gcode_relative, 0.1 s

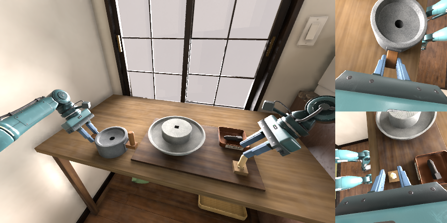R 451 -207 116, 6 60 -80, 99 -10 0, 34. L 516 397 36, -6 -52 -85, -99 13 0, 28. Base. Head 7 32. Camera 118 11 449, 84 11 -53, 13 -99 0

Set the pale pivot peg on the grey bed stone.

T1 G91 G1 X-0.3 Y-0.8 Z-8.8
T2 G91 G1 X0.0 Y0.0 Z0.0 A0.0 B0.0 C0.0 S0.0
